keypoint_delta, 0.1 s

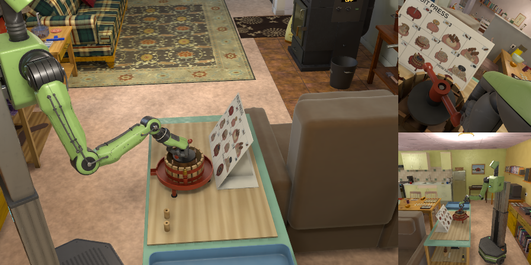R -98 1090 1401, 3 100 6, 99 -3 11, 0, tips 21 44 80, 17 48 125, 6 43 75, -10 41 66. Base. Camera 1292, -1 57 82, 100 1 0

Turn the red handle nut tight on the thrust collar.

R497500500500500501500500501t500501500i500498499m501500500r500500500 B500500500
